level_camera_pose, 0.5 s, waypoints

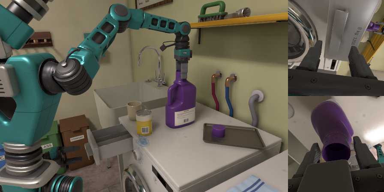R 173 196 882, 0 100 0, 10 0 -99, 70. L -358 554 782, 97 0 23, 0 -100 0, 56. Camera 1311, -2 32 95, 100 5 0
R543549470500600500510500401070 L411638446597500523500400500056

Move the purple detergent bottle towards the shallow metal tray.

R543536471500600500509500400080 L411638446597501523501400499056
